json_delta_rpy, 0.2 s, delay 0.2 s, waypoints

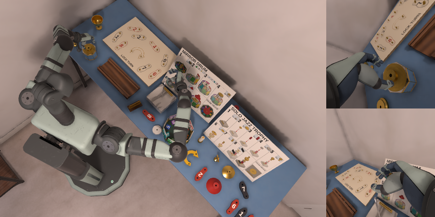R 539 -281 332, 11 78 -62, 99 -14 1, 24, tips 12 21 104, 20 58 105, 5 57 106, -8 33 55. L 590 300 118, 0 1 -100, -94 35 0, 55, tips 13 -6 105, 20 -73 106, 5 -73 105, -8 -34 56. Base. Camera -100 -440 1586, 34 7 -94, 44 -89 9

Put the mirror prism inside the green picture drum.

{"right": {"position": {"x": -0.5, "y": 0.1, "z": -0.6}, "rotation": {"roll": -0.1, "pitch": -0.1, "yaw": 0.2}, "thumb": {"thumb_x": 0.0, "thumb_y": -0.4, "thumb_z": -0.1}, "index": {"index_x": 0.0, "index_y": -0.3, "index_z": 0.0}, "middle": {"middle_x": 0.0, "middle_y": -0.6, "middle_z": -0.4}, "ring": {"ring_x": 0.0, "ring_y": 0.0, "ring_z": -0.3}}, "left": {"position": {"x": -2.2, "y": 4.5, "z": -15.0}, "thumb": {"thumb_x": 0.1, "thumb_y": 0.1, "thumb_z": 0.0}, "index": {"index_x": 0.0, "index_y": 0.1, "index_z": 0.0}, "middle": {"middle_x": 0.0, "middle_y": -0.3, "middle_z": 0.0}, "ring": {"ring_x": -0.2, "ring_y": 0.4, "ring_z": 0.5}}, "base": {"forward": -0.1, "left": -0.1, "turn_left": 0.0}}
